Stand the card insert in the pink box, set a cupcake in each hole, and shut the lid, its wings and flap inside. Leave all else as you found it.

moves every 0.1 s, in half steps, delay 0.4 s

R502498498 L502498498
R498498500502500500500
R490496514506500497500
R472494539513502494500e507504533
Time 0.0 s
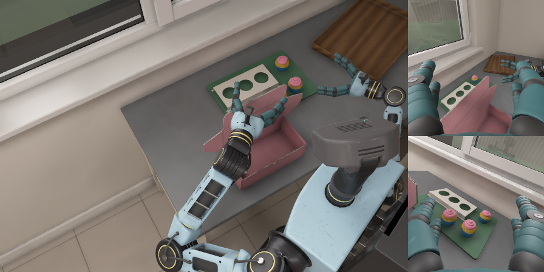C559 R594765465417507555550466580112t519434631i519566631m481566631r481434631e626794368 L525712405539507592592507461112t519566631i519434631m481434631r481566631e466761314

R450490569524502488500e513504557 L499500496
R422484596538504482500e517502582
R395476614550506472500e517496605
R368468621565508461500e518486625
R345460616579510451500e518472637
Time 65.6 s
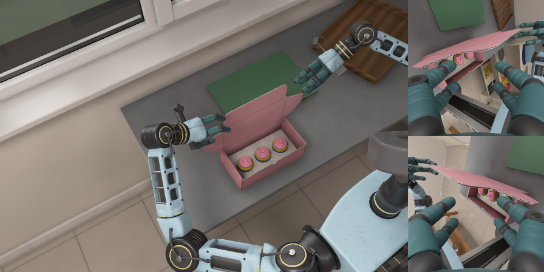C559 R564741438428561466544577545055t519464631i519535631m481534631r481466631e668733425 L495741400567560543561422514055t519536631i519464631m481464631r481536631e475747313

R483496493456536481500 L514496512461464474500
R478506489463530484500 L522506513468468477500
R471516482472524488500 L531516515475476482500
R460528476485514494500 L540528520
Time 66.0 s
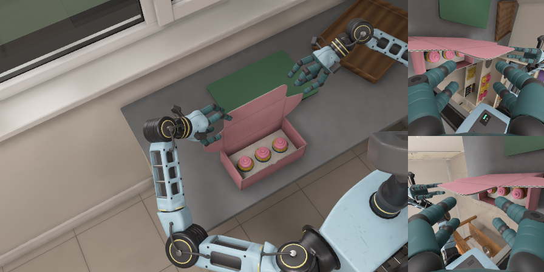C559 R560738438427559466560579510055t519464631i519536631m481535631r481465631e666732426 L497738403568559543540421546055t519536631i519464631m481464631r481536631e475745315

R455534473 L546534523
R459534474505496503500 L544532519505504503500
R468526477513490506500 L535526515513510508500
R483516482522482511500 L523518504522516513500
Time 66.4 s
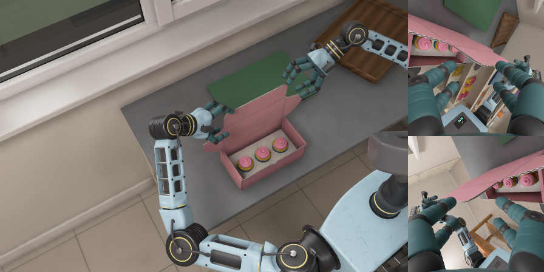C559 R554742435427559466566573485055t519464631i519536631m481536631r481465631e663732427 L503742406568559544522426564055t519536631i519464631m481464631r481536631e475746316

R495512485531478513500 L514512496527522516500
R506512487533476517500 L508512487531524519500
R512516484535476519500 L509516482534524521500
R513522482537476518500e523506490 L509522478536522521500
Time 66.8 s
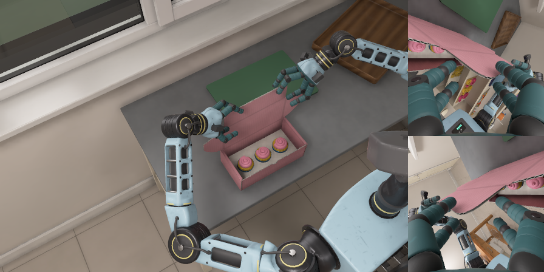C559 R549746431427559466564577496055t519464631i519536631m481536631r481465631e660734429 L508746409568559545530423556055t519536631i519464631m481464631r481536631e476749317

R513526480537478518500e530506487 L509526478536522521500
R511528482539480518500 L507528481536520523500
R510528486539482518500 L506528485536518525500
R508528489541484518500 L504528487537516526500
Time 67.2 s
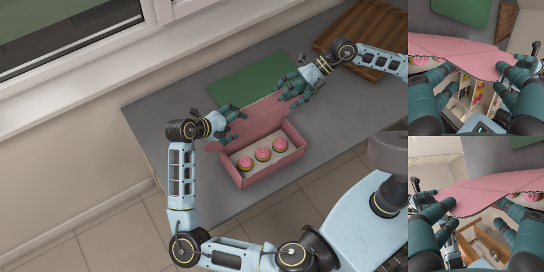C559 R550749429425558468554581522056t519463631i519536631m481536631r481465631e663735427 L510749406567558547546418535056t519536631i519464631m481464631r481536631e476752313

R507528491541486516500 L504528489535514527500
R507528491543488513500t499503500 L504528489535512527500
R507528491543488513500 L504528489535512529500t500497500i500498500
R505530491544488511500t499504500 L505528491533512531500
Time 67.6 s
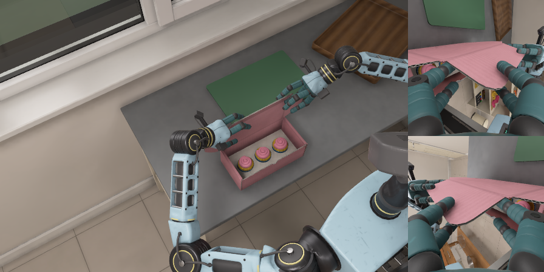C559 R552754427422556474542579546057t519462631i519535631m481536631r481465631e668736425 L511754404563556553561421511056t519538631i519465631m481464631r481536631e476756307

R505530493544488509500i500504499 L503528493532512533500i500497500
R503530493546490507500t500505500 L503528493530510534500t499497500
R503530495545492505500t500505501i500504500 L503528493528508536500t499497500i500497500
R501530496547494503500 L503528495526506536500i500497500
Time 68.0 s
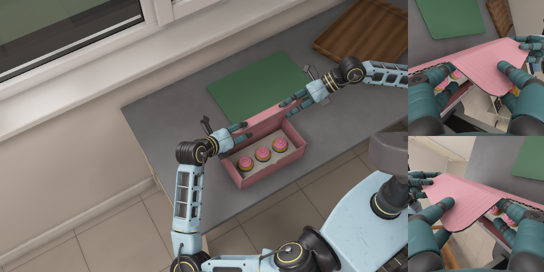C559 R553757425419555482533569565056t518462631i519534631m481536631r481465631e672737422 L511757402558555560572431494056t519537631i519466631m481464631r481536631e477759300

R501528496546494499500 L503528495524506539500i500497500
R500528498546494495500 L502528498523506541500
R500528500545494493500 L500528498519506542500
R503526504543496491500t500500499 L494524499515506540500
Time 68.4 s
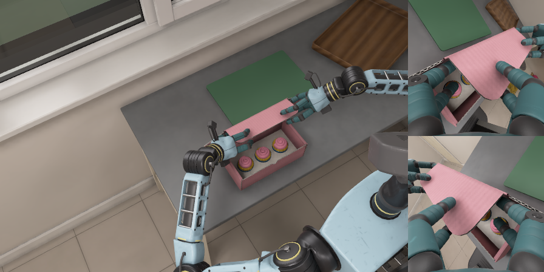C559 R553762425417555493526550583055t519465632i519536631m481536631r481465631e675737421 L512762402550556567584450479054t518535631i519465631m481464631r481536631e477760294

R509518507539496490500 L489518496512506537500t500501500i500497500
R520502511529498491500t500499499i500503501 L480502489509504529500
R531482515519498493500 L473482482505502519500t500501500
R533460515t499499500 L471458480
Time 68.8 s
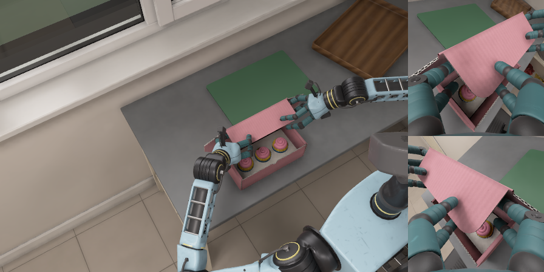C559 R554767425419558505524525594053t519467632i519536631m481536631r481465631e675738421 L511767401538558572592475471054t518534631i519464631m481464631r481536631e477760291

R531444513 L473442482i500501500
R525434514i500499499 L476434488
R521436515i500498499 L476436492
R514448514 L481448493
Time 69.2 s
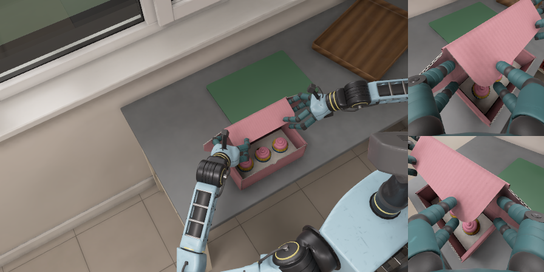C559 R558765427421560512523511597058t519464631i519538632m481536631r481465631e678736419 L507765399531560574594489469058t518536631i519462631m481464631r481536631e476757287

R512462510 L485464494i500501500
L491478495
R504490501t501500500
hold
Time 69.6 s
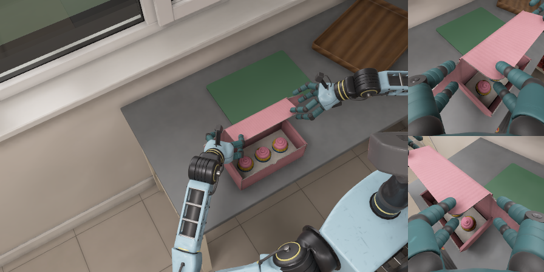C559 R562755430421560513523511597056t518464631i519537631m481536631r481465631e680733417 L503755398531560574594489469056t518536631i519463631m481464631r481536631e475753288

hold
hold
R508492509500498502500t500501500i500499500m500499500r500501500 L489492496502502502500t500499500i500501500m500501500r500499500
R518486523t500504500i500493500m500493500r500507500 L470484493t500493499i500510499m500510499r500490499
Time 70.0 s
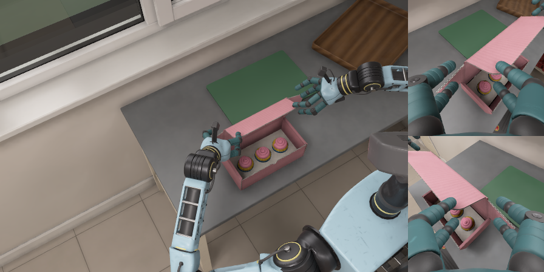C559 R562752431421560513523511597056t519464631i519536631m481536631r481465631e681732417 L502752397531560574594489469056t518536631i519464631m481464631r481536631e474752288

R533484551502494502500t500502500i500497500m500497500r500502500 L440474491504504501500t500497500i500503500m500503500r500497500
R543486576502490502500t500504500i500493500m500493500r500506500 L412472496504506501500t500492499i500513498m500513498r500487498
R543498600505488503500t499500500i500501500m500501500r500499500 L392484509506506501500t500502500i500498500m500498500r500502500
R534514612505490507500i500501500 L385504527506504501500
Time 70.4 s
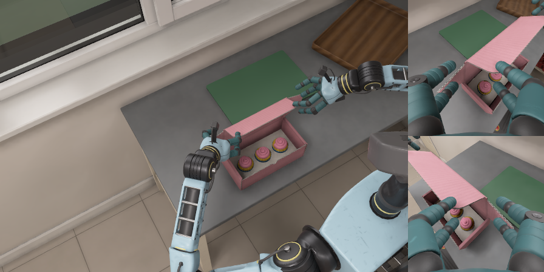C559 R563751433421560512523511597053t519466631i519535631m481535631r481466631e682732416 L500751397531560574594490468052t518534631i519466631m481466631r481534631e474752288

R521538606510494511500t500499500 L397534541512502502500t500504501r500506501
R511556591515500516500 L418558546519498505500i500497501
R503566558520504521500 L453576536526496508500
R500564524522508525500 L483580521530496509500
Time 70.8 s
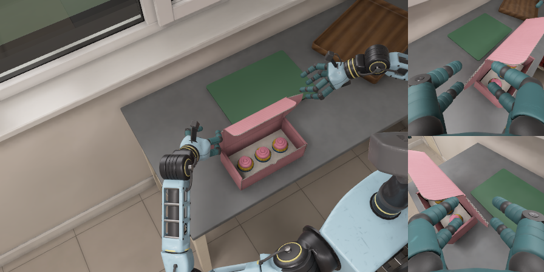C559 R570751451418557508516509598049t518467631i519532631m481532631r481468631e684732414 L480748399534557575593491464047t518532631i519469630m481469631r481531631e474751290

R499550492520508521500 L509566505528498508500
R499534470514506514500 L525546490521500505500
R501518457509504507500 L533526478
R504510451505502503500 L538514470
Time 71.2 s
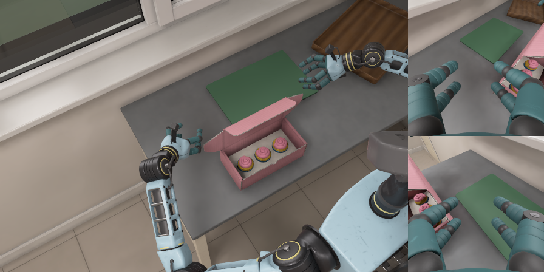C559 R571761461413548513516502599049t519467631i519533631m481533631r481467631e684734413 L472759405532548581593498464050t518533631i519467631m481467631r481533631e476758291

R505506444501500504500 L543508467504500499500
R502504439501498506500r500495501 L549504466504500497500r500504501
R494500436r500492501 L556502473504502497500r500507501
R484498438501496504500r500491502 L562498480504504497500r500508501
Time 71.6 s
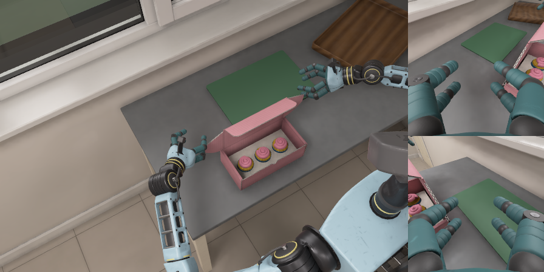C559 R571765455411541519519496598049t519467631i519533631m481533631r481471630e688733410 L477765403531541586593504464050t518533631i519467631m481467631r481529631e479761284

R475498443498488500500r500491501 L562498492500512500500r500508501
R468498452499480494500r500493501 L559498501496520503500r500507500
R464500463498472488500 L550500510491528506500
R461500470500466486500 L543500515487534508500
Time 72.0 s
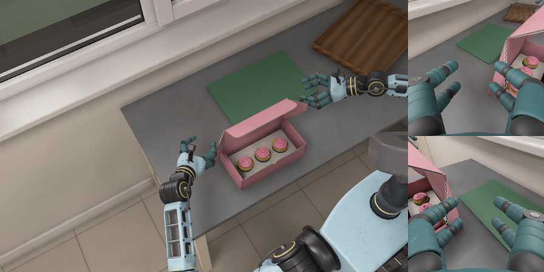C559 R570765444409538518518496598049t519467631i519533631m481533631r481468631e690731407 L487765397532539586593504463050t518533631i519467631m481467631r481532631e480759276

R464504475501460484500 L539502518485538508500
R466506477503460481500e453518546 L535506519484540511500
R474512478505462479500r500498500 L534514513484538515500r500502501
R480520475507466479500 L531522503487534518500
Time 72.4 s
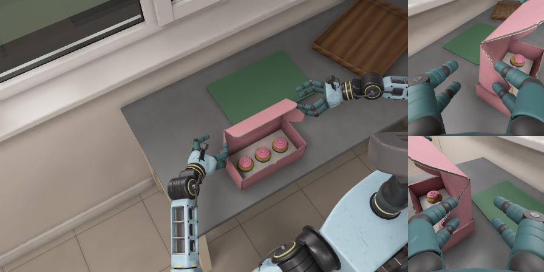C559 R565766438410544505504496600049t519467631i519533631m481533631r481465631e686734411 L494766399543544579587505451050t518533631i519467631m481467631r481535631e479761282

R491530471512474484500 L531530491493526517500r500501501
R499536466515482490500r500499500 L527536481499520518500
R508540464520490499500 L524540474509512517500r500500501
R513542466521496507500r500500501 L522542470517504516500r500499500
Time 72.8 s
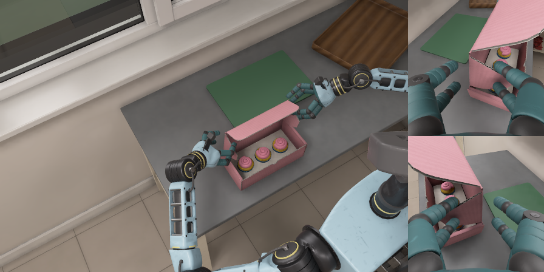C559 R560768434417554486480495598050t519467631i519533631m481533631r481465631e678737418 L501768401555555563573505432050t518533631i519467631m481467631r481535631e478762294

R515544469524498510500 L518544471523500515500t500498499
R514542473524500512500t499502500 L516542473522500513500
R511536480520500511500r500499500 L511536480520500511500
R508526487513500508500t499503500r500498500 L508526487513500508500t500498500r500502500
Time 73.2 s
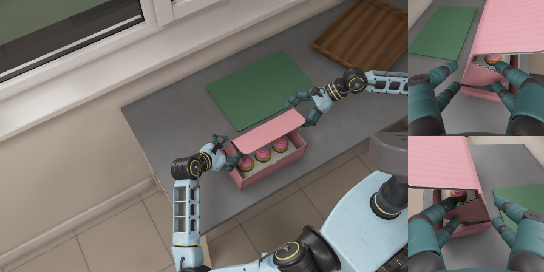C559 R561774428420558485471485595051t519465631i519533631m481533631r481466631e679738418 L505774397555558560565515426052t519535631i519467631m481467631r481534632e479763291

R505514493507500505500
R502508498 Lr500503500
R500502498r500496500 L500502500502500500500t500498500
Rt500503500 Lr500503500
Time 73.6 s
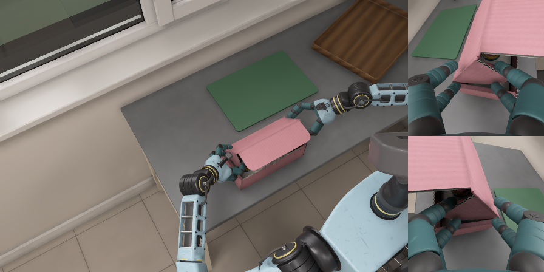C559 R562780425417554491472472592051t519466631i519533631m481533631r481468631e682738415 L507781394551555566564528428051t519534631i519467631m481467631r481532631e480763282

Rr500495500 Lr500503500
Rt500499500i500504500m500504500r500491500
R506496499t499497500r500490500
R514488500r500490500 Lt499498501
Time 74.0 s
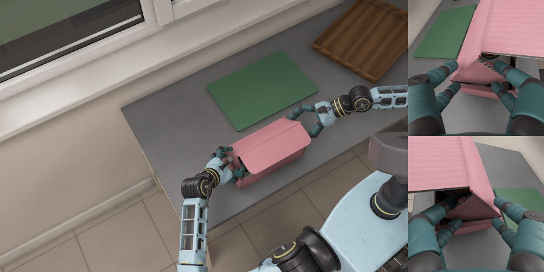C559 R563781424416554492473471592050t518467631i519533631m481533631r481468631e683738415 L507781393551554567563529428050t519533631i519467631m481467631r481533631e481763281

R533476503t499497500
R552462506t500498500
R562450508499498496500 L502500498t499499500
R560440507494496491500t501500500r500503500
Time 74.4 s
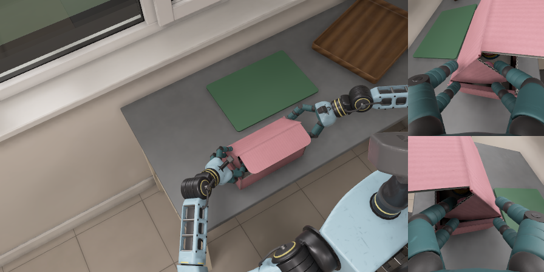C559 R564781424416554492473471592055t518464631i519536631m481536631r481462631e684737414 L507781393551554567564529428050t519533631i519467631m481467631r481533631e481763281

R528428496491492483500r500505500
R493418479486490478500
R453414459486488476500 Lt500500499
R426420445488490478500 Lr500502501
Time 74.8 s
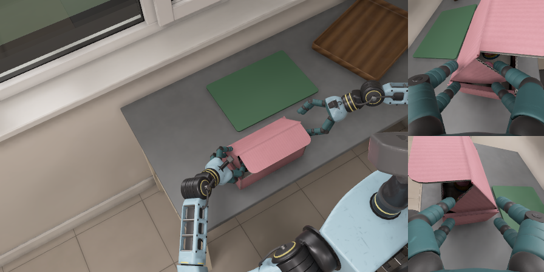C559 R573773426417555491472472592058t518463631i519537631m481537631r481458631e690731407 L507781393551554567564529428049t518532632i519467631m481467631r481533631e481763281

R406440434491490481500r500501500e392518595
R395462426494494487500e380516586 Lr500502501
R390488421496496490500e368508574
R392504418497498492500
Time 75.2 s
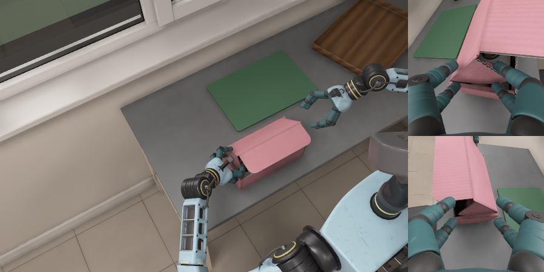C559 R568760420426565482463484591057t519463631i519537631m481537631r481462631e683733415 L507781393551554567564529428049t518532631i519467631m481467631r481533631e481763281

R398522423495498495500
R412532433495498495500
R436538454495500497500 L497494494
R461538472 L492486485
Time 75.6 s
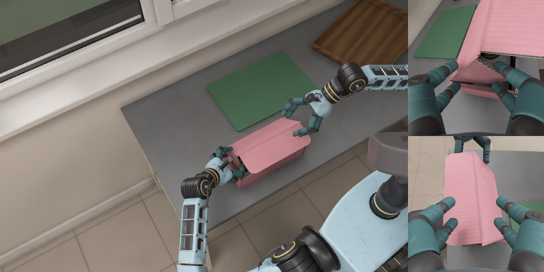C559 R550756407433570477459490591057t519463631i519537631m481537631r481463631e661735428 L507781393551554567564529428050t518533631i519467631m481467631r481534631e481763281

R484528486 L477472469r500501500
R497518494503500504500 L463462457
R502510498505500503500 L448460466496504499500t500500501
R502508500507500503500 L436466490491508497500r500499500
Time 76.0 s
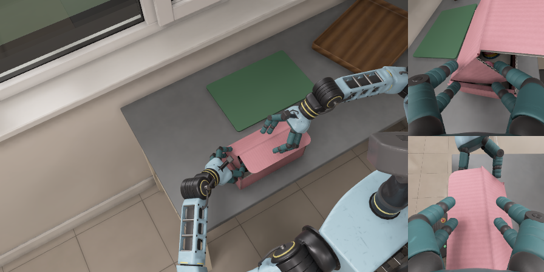C559 R537762398435572475458494591057t519463631i519537631m481537631r481463631e645737432 L506781393551554567564529429050t518533631i519467631m481467631r481533631e481762280

R500508502505500503500 L437478538485512494500
R500508502505500503500 L449490583481514493500
R500508502505500505500 L472498618479514493500
R502506502507500505500m500499500r500501500 L495504632477514496500t500500499
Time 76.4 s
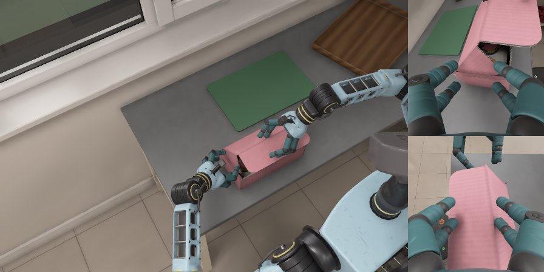C559 R536764397434571477458490590057t519463631i519537631m481538631r481462631e645738432 L497774387553556564562526426050t518533632i519467631m481467631r481534631e479758277

R504506499507500505500 L522512634479514497500
R504504499507500503500 L541520629481512497500
R502504500507500503500r500502501 L562532620484510499500
R502506500507500503500 L576540607486508498500
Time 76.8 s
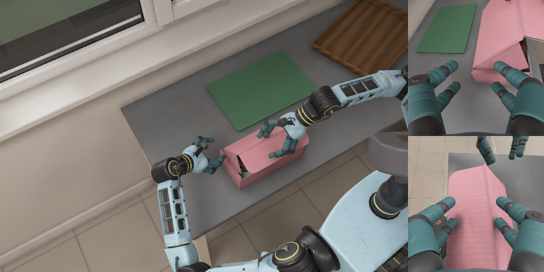C559 R536765398432571479459487590057t519463631i519537631m481538631r481462631e645739432 L491774404560559553557515419050t518533632i519467631m481467631r481533631e478762303

R502506500505500503500m500498500 L590546593490506500500
R502506498505500503500r500503500 L597548575492504499500
R500506500507500503500 L594546554
R498510502507500503500 L580538532496500501500
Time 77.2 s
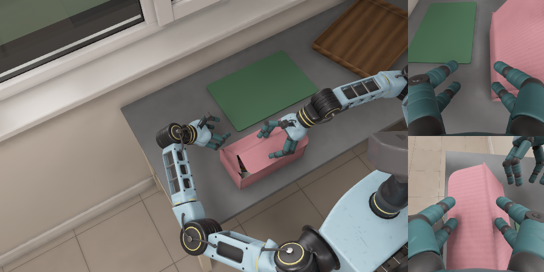C559 R536766398431570482459483590057t519463631i519537631m481538631r481462631e646739432 L499779424566562542551504414050t518533631i519467631m481467631r481533631e485758329

R495516507507498503500m500498501 L557528513
R490524514r500503499 L535516502
R486530525498500498500 L518508497
R483534531489500496500m500497500
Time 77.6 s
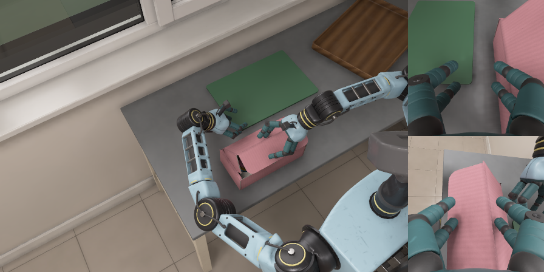C559 R536767398430569484459479589057t519463631i519537631m481537631r481463632e646740432 L515787435568564537548500413050t518533631i519467631m481467631r481533631e494759340

R481534533483500493500
R483532531480500491500
R487530522m500497500r500505500
R495530509500500498500r500506500
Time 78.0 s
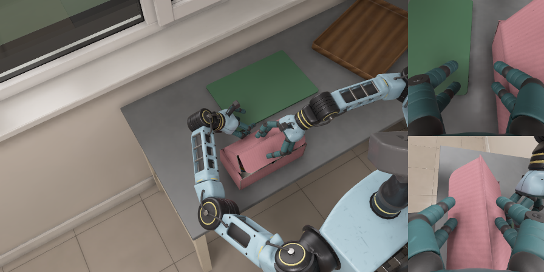C559 R534772403430570482459481589057t519463631i519537631m481538632r481461631e645741432 L519790436567564537549500413050t518533631i519467631m481467631r481533631e495761340

R503530495515502508500r500507500
R510530484527502514500 L500498498
R512528476527500514500m500497499r500508500 L489492498r500501499
R514524473520500511500r500508500e512506496 L475486494500498500500
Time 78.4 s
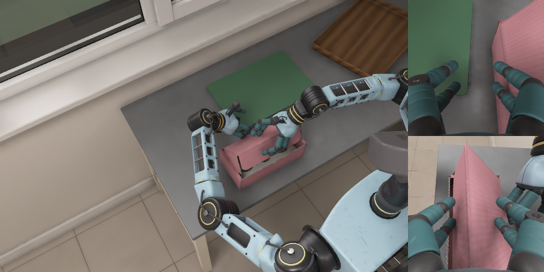C559 R532777406433571478458487590057t519463631i519537631m481537631r481460631e644744431 L519790436567564537549500413050t518533631i519467631m481467631r481533631e495761340

R512516476504500501500r500508500 L450474480502494500500r500501500
R511510480489500494500m500492500 L429464461502490500500
R508508485478500489500m500489500 L414458435502488500500
R504508489473500486500m500485500 L410454417502486498500
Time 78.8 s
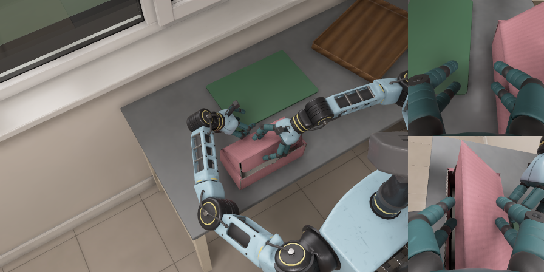C559 R533780403428568488460472587057t519463631i519537631m481541631r481462631e647745431 L518789435567564537549500413050t518533631i519467631m481467631r481533631e494760340

R503512493471500484500m500483500 L410456405502484498500
R501512494471500484500m500482499 L413456399501484496500
R501516496471500484500m500481499 L419460398501484496500
R502518498473500486500m500479499 L425464403501486496500
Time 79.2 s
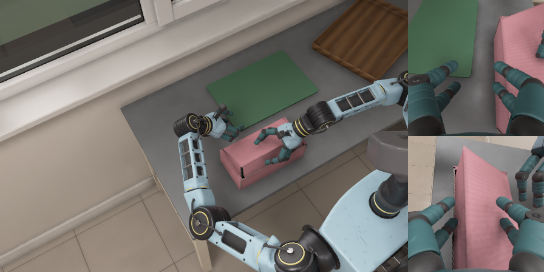C559 R535782401430570482459481589057t519463631i519537631m481546631r481464631e647745431 L504782427564563543555501416050t518533631i519467631m481467631r481534631e486760329

R502518498478500487500m500478499r500505499 L441470420500490498500
R502514498484500490500m500478498r500505499 L457478444500494498500
Rr500498500 L477488469
R502506498m500493499r500495500
